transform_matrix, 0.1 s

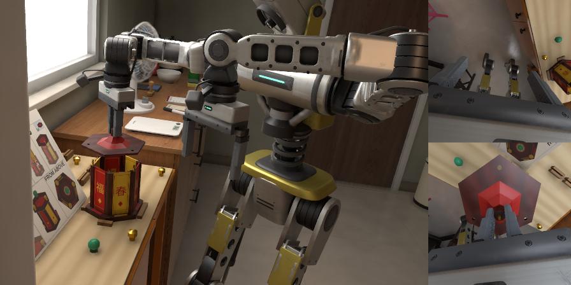R 345 -304 994, 0 0 -100, -16 -99 0, 19. L 416 89 1073, 0 0 -100, 0 -100 0, 110. Base. Camera 960 534 1373, -73 -59 -35, -66 74 12
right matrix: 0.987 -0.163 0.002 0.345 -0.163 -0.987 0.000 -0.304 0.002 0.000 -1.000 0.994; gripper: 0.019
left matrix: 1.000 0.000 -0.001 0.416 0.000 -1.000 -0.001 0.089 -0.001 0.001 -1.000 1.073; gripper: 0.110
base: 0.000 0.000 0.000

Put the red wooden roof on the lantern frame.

right matrix: 0.987 -0.162 -0.003 0.317 -0.162 -0.987 -0.001 -0.329 -0.003 0.001 -1.000 0.977; gripper: 0.000
left matrix: 1.000 0.000 0.000 0.416 0.000 -1.000 0.000 0.089 0.000 0.000 -1.000 1.073
